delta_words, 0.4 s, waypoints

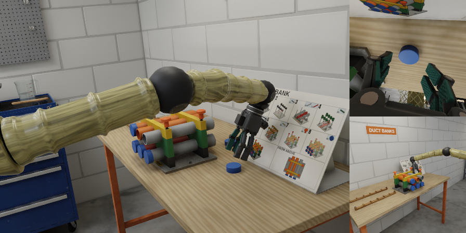R 179 454 1138, -46 88 -9, 18 -1 -98, 74. Base. Camera 526, -3 25 97, 99 10 0

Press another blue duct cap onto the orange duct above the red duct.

R left 9 down 16 near 2 tipaway 0 B500500500
